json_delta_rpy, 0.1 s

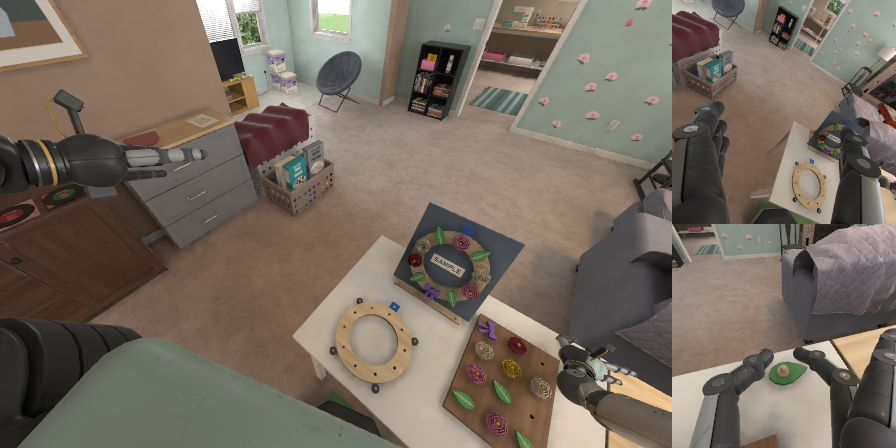R 593 -615 60, 74 -52 -44, -54 -84 7, 22, tips 0 -21 145, 23 103 129, 0 18 146, -23 101 131. L 396 447 615, 88 -21 -43, -6 -94 34, 126, tips 0 76 145, 23 -74 147, 0 -74 147, -23 -74 147. Base. Camera 127 27 860, 64 23 -73, 34 -94 0

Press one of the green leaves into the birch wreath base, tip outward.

{"right": {"position": {"x": 0.5, "y": -0.5, "z": -6.0}, "rotation": {"roll": 0.2, "pitch": 0.1, "yaw": -0.3}, "grip": 0.18}}
